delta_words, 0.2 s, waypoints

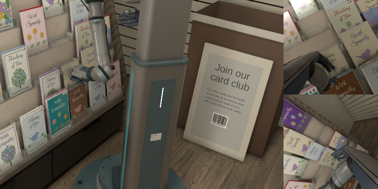R -34 520 1760, -94 14 -32, -21 48 85, 93, tips 15 -10 122, 21 103 119, 4 105 123, -13 105 119, -28 101 98. L -214 818 1646, -25 86 44, 79 44 -42, 21, tips 15 -30 122, 24 -65 123, 6 -65 123, -9 -32 78, -19 -32 70. Camera 1307, 5 46 88, 99 -10 0

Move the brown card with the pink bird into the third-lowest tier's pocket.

L right 2 down 5 away 4 tipnear 1 cw 1 open 1t500500500i500499501m500499500r500500500l501500500
